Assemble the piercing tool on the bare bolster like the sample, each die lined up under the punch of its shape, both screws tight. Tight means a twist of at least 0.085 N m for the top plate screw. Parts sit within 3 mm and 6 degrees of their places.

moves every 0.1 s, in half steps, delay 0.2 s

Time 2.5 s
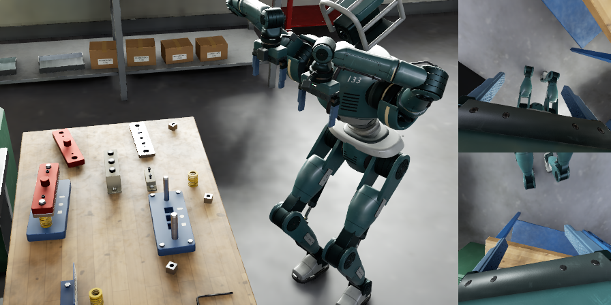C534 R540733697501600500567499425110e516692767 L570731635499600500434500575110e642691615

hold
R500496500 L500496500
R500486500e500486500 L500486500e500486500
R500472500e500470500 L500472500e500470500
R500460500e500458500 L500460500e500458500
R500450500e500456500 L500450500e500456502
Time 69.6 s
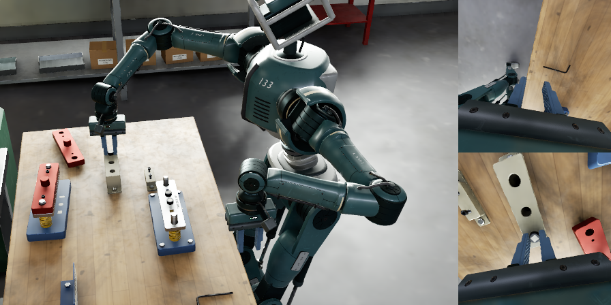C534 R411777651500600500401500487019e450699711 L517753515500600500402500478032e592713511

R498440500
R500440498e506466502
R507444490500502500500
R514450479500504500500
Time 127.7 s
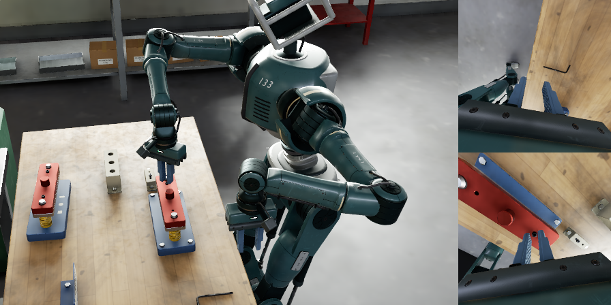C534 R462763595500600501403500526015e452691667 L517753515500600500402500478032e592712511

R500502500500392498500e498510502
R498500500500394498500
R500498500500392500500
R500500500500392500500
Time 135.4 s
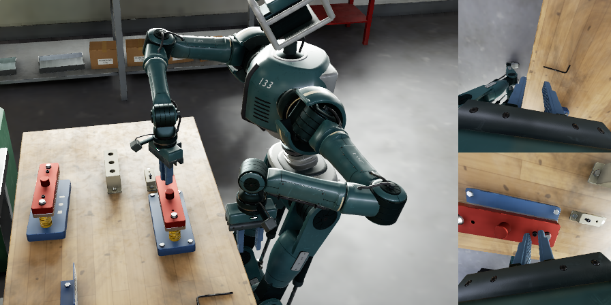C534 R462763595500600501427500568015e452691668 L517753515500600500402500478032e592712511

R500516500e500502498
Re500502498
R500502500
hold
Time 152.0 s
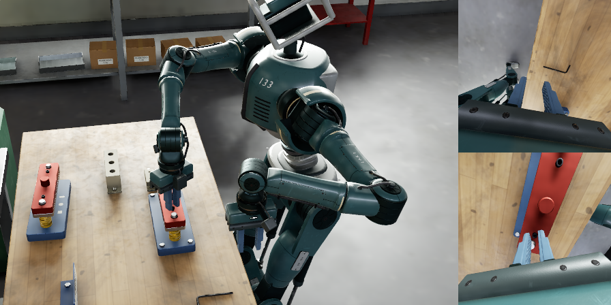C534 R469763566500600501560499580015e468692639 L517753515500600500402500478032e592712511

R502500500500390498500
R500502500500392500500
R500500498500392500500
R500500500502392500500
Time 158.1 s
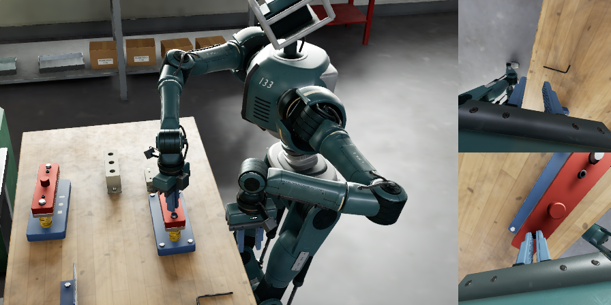C534 R469764566500600501566499575008e468693639 L518753515500600500402500478032e592712511

R498500502500544502500
hold
R500500502500502500500
hold
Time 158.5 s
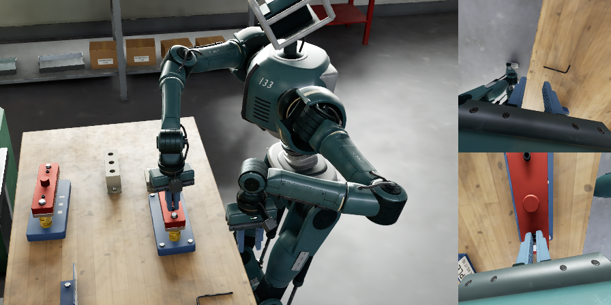C534 R469764566500600501594500534008e469691638 L518753515500600500402500478032e592712511

hold
R498500502500498500510
R498500502500498500507
hold
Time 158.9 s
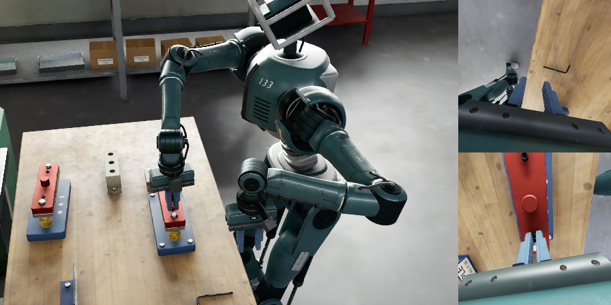C534 R469764566500600500594500533008e469691639 L517753515500600500402500478032e592712511

hold
R502498498500492500500
R502492498500476500500
R500492500500450500500
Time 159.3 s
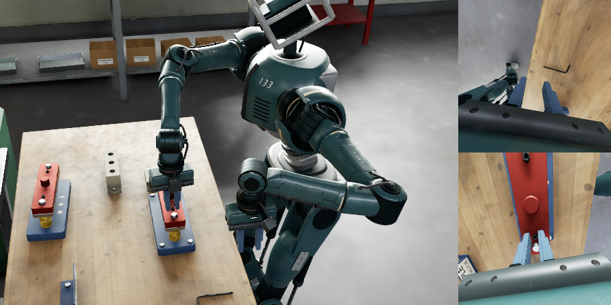C534 R469764566500600500594500534015e469691639 L517753515500600500402500478032e592712511

R500494500502420498500
R500500500502398498500
R500500500500390498500
R500500500500390500500
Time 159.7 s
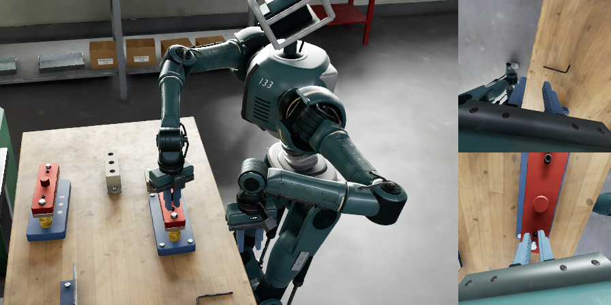C534 R469763566500600501571499570015e468692639 L517753515500600500402500478032e592712511

R500500500500390500500
R502502500500390498500
R500500500500390498500
R500500500502390500500
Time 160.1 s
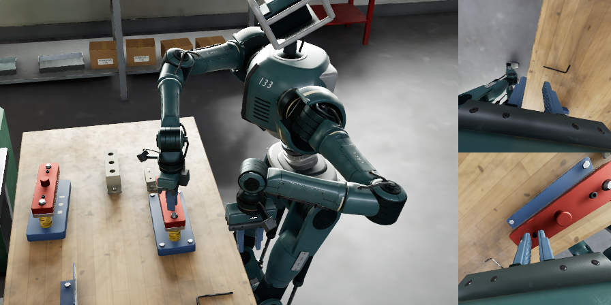C534 R469763566500600501499499600015e467695640 L517753515500600500402500478032e592712511

R500500500502390500500
R500500500500390498500
R498500500500390498500
R500500500500390498500
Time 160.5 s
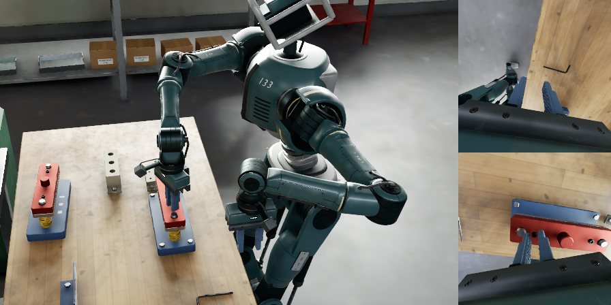C534 R469763566500600501428499569015e466697640 L518753515500600500402500478032e592712511

R500500500500390498500
R500500500500390498500
R500500500500390500500
R500500500500390500500
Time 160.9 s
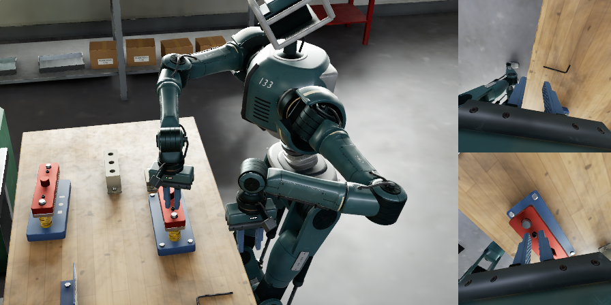C534 R469763566501600501400501497015e466699640 L517753515500600500402500478032e592712511

R500500500502390498500
R500500500502390498500
R500500498500388500500
R500500500500388500500
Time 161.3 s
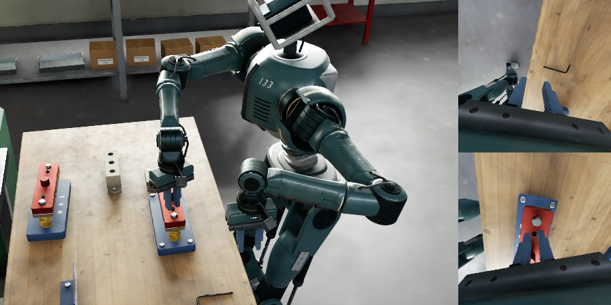C534 R469763566500600501432501427015e466700640 L517753515500600500402500478032e592712511

R500500500500390498500
R500500500502390498500
R500500500502390498500
R502500500500390498500
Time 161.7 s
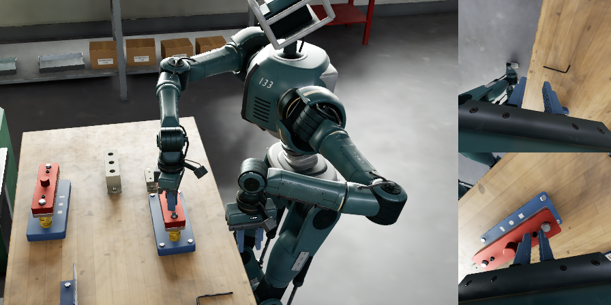C534 R469763566500600500505500400015e465701641 L517753515500600500402500478032e592712511

R500500500500390498500
R500500500500390500500
R500500498500390500500
R500504500500414500500
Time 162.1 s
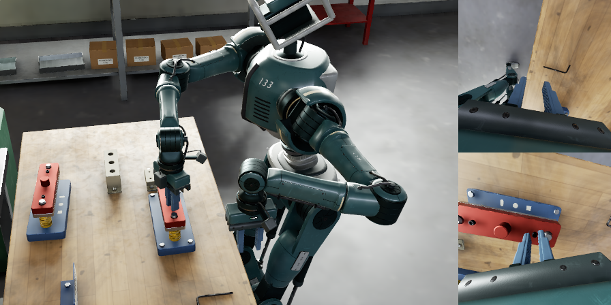C534 R469763566500600501575500433015e465702641 L517753515500600500402500478032e592712511

R500508500502456500500
R500510500
R500506500500498500500
hold
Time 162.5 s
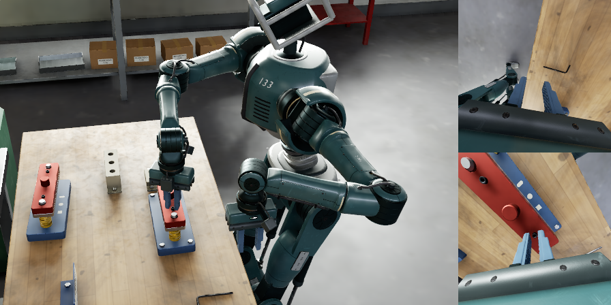C534 R469764566500600501597500477015e465703640 L517753515500600500402500478032e592712511

hold
hold
R500500500500502500485
hold
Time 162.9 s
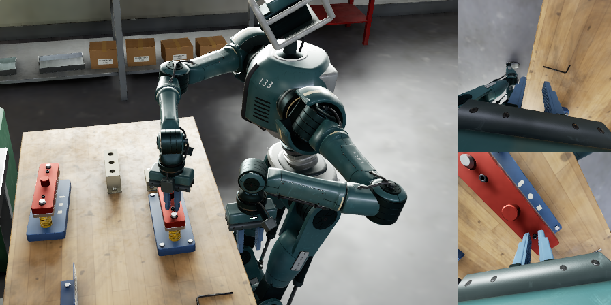C534 R469765566500600501597500477015e465704641 L517753515500600500402500478032e592712511

R500500500500500500500
hold
R500500500500524500500
R500500500500568500500
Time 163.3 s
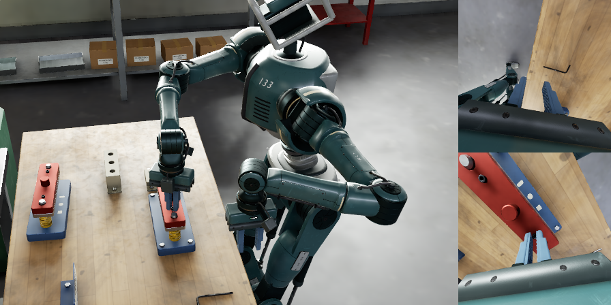C534 R469765566500600501597500477009e465704641 L517753515500600500402500478032e592712511

R500500500500600500500
R500500500500610502500
R500500500500612502500
R500500500498612502500
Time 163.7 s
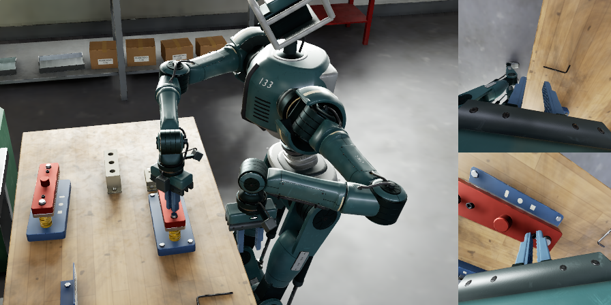C534 R469765566500600501566501425009e465703640 L517753515500600500402500478032e592712511

R500500500498614502500
R500500500500614502500
R500500500500612502500
R500500500498612502500
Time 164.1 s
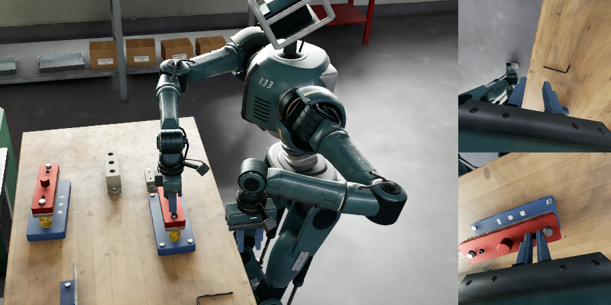C534 R469765566500600501491501400009e465702640 L517753515500600500402500478032e592712511

R500500500498614502500
R500500500498614500500
R500500500500612500500
R500500500500612502500e504484498
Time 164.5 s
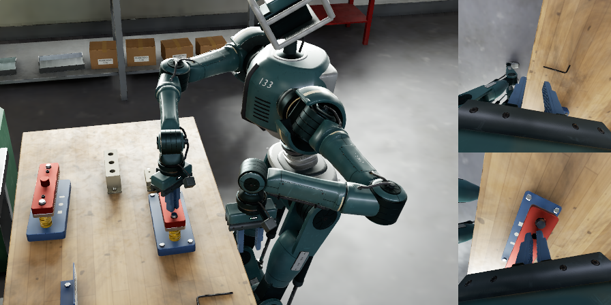C534 R469765566500600501421501438009e465701640 L517753515500600500402500478032e592712511

R500500500500612502500
R500500500500614502500
R500500500500614502500
R500500500500612502500
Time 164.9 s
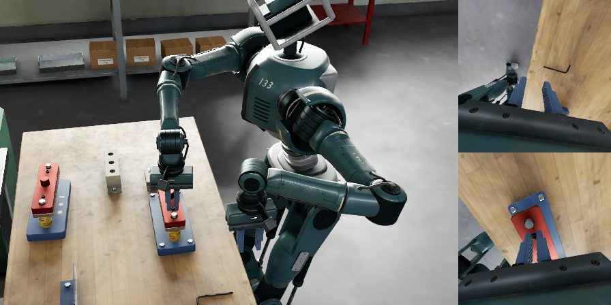C534 R469765566501600501401500515009e466699640 L517753515500600500402500478032e592713511

R500500500500612502500
R500500500500614502500
R500500500500614502500
R500500500500612502500
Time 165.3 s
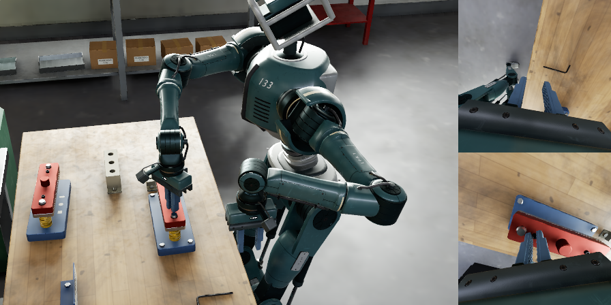C534 R469765566501600501443500582009e467698640 L517753515500600500402500478032e592713511

R500500500500612502500
R500500500500612502500
R500500500500614502500
R500500500500614502500
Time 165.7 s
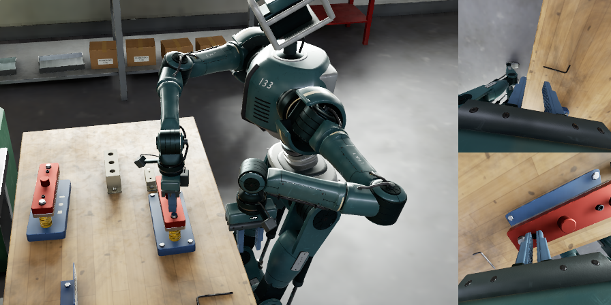C534 R469765566501600501520499598009e467696639 L517753515500600500402500478032e592713511

R500500500500612502500
R500500500500612502500
R500500500500588502500
R500500500500546500500
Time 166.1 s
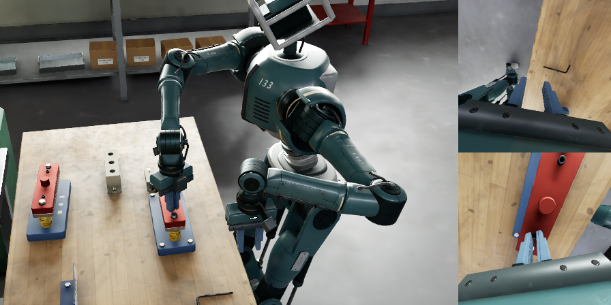C534 R469765566500600501585499553009e468693639 L517753515500600500402500478032e592713511

hold
hold
R500500500500500500510
R500500500500500500506
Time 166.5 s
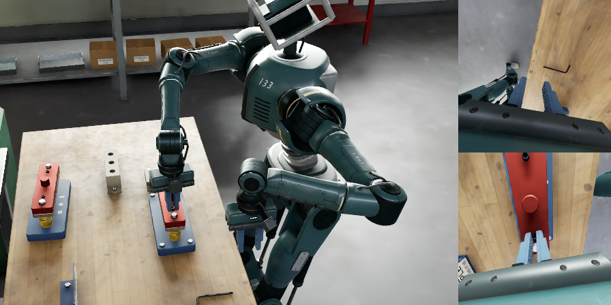C534 R469765566500600501594499534009e468693639 L517753515500600500402500478032e592713511

hold
hold
R500498500500498500500
R498494500500484500500
R498488500500466500500
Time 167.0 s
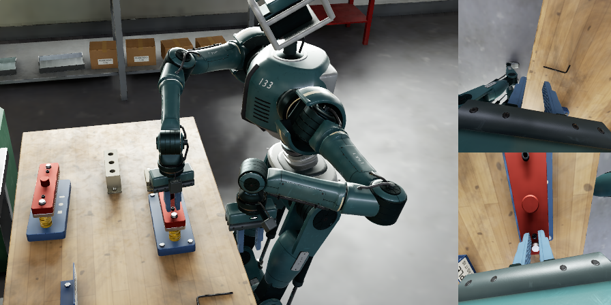C534 R469765566500600501594499534015e468693639 L517753515500600500402500478032e592713511

R500490500500434500500
R500496500500406500500
R500500500500392498500
R500502500500390498500
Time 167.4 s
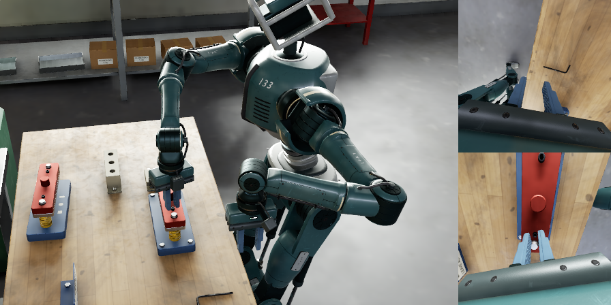C534 R469763566500600501577500564015e468693639 L517753515500600500402500478032e592713511

R502502500500390498500
R500500500500390500500
R500500500502390500500
R500500500502390498500
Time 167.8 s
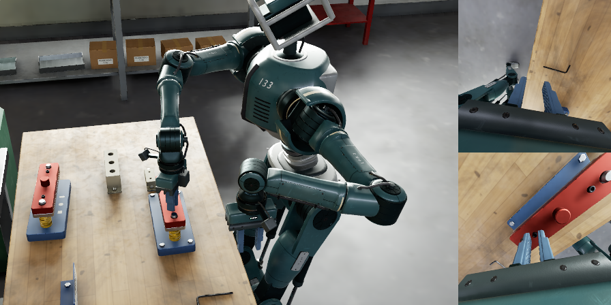C534 R469763566500600501508499600015e467696640 L517753515500600500402500478032e592713511

R500500500500390498500
R498500500500390498500
R500500500500390500500
R500500500500390500500
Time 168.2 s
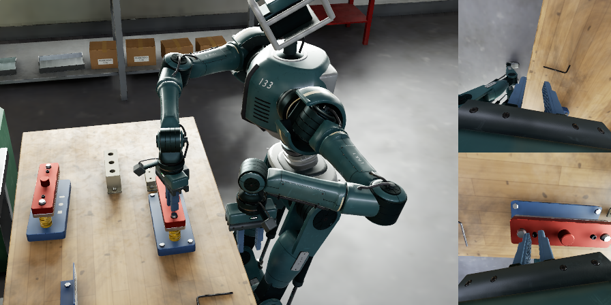C534 R469763566500600501435500576015e466698640 L517753515500600500402500478032e592713511

R500500500500390498500
R500500500502390498500
R500500500502390498500
R502500500500390498500
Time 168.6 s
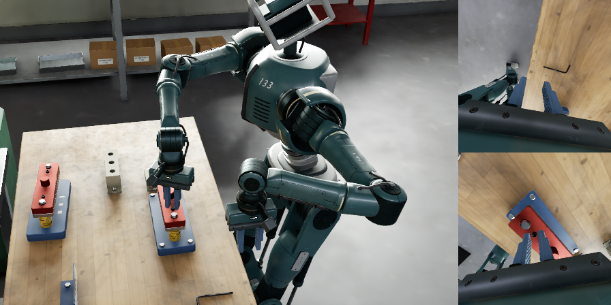C534 R469763566500600501400500507015e466699640 L517753515500600500402500478032e592713511

R500500500500390498500
R500500500500390500500
R500500498500390500500
R500500500500390498500
